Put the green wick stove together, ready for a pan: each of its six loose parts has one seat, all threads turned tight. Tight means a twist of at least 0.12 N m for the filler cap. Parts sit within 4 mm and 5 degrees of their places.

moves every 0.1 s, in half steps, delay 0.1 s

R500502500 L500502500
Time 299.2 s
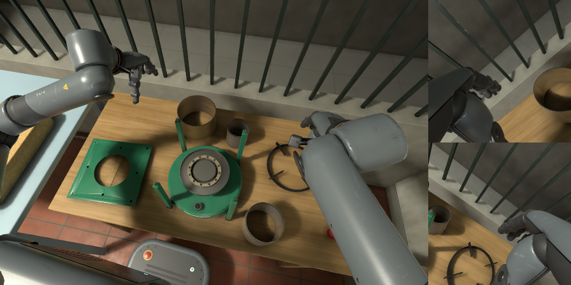C560 R557612312500600499527501596096t517487622i529606624m506607625r482607621e547559198 L447621368499600499473499404096t517513622i529394623m506393625r482393621e363614321

hold
Rr501490501
Rr504458495
Rr505437468
Rr504449448
Rr501477454
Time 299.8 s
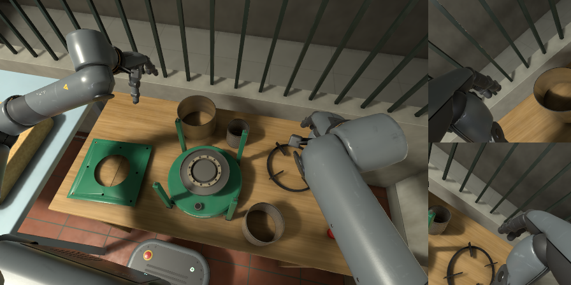C560 R557612312500600499527501596096t517487622i529606624m506607625r486563614e547559198 L447621368499600499473499404096t517513622i529394623m506393625r482393621e363614321

hold
Rr500500492
hold
R494510507500496500500 L488496499500502500500
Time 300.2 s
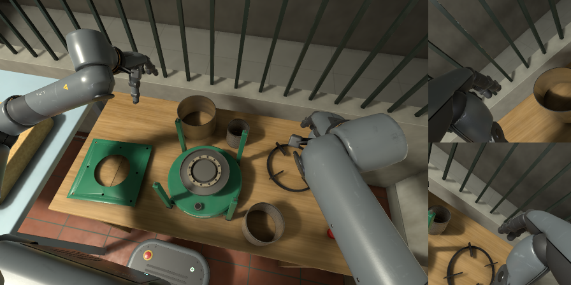C560 R557612312500600499527501596096t517487622i529606624m506607625r487540568e547559198 L447621368499600499473499404096t517513622i529394623m506393625r482393621e363614321

R486522522500488500500 L470488496500504500500
R475536538500478500500 L448478497500508500500
R468546550500468500500 L432472496500512500500
R464550556500460500500 L423468496500514500500
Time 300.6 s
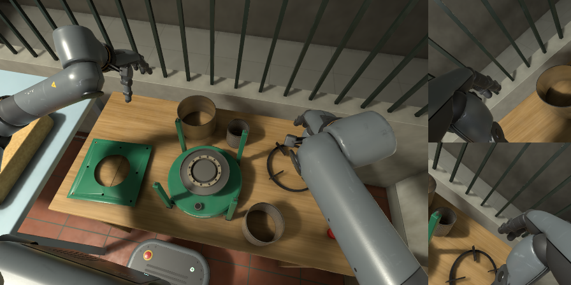C560 R555616316500600499518501598096t517487622i529606624m506607625r487540567e552564202 L441618367499600500470499405096t517513622i529394623m506393625r482393621e358613319

R467550557503454501500e576646571 L422468494500516500500
R465550558503450501500 L422466494498516501500
R458550561502444499500 L421462495498518501500
R454556567500436500500 L414456495500518500500
